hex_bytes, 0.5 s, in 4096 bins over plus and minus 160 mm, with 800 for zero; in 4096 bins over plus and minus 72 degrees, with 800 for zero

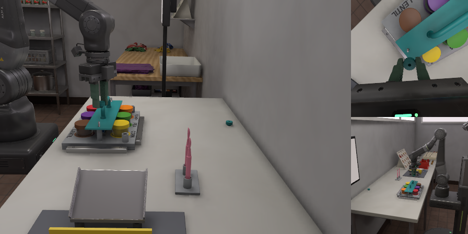R -217 262 853, 0 100 0, 46 0 89, 26. Base. Camera 1268, 1 33 94, 100 -4 0

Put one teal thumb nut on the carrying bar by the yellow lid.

8437D68718048057F0CA3800800800
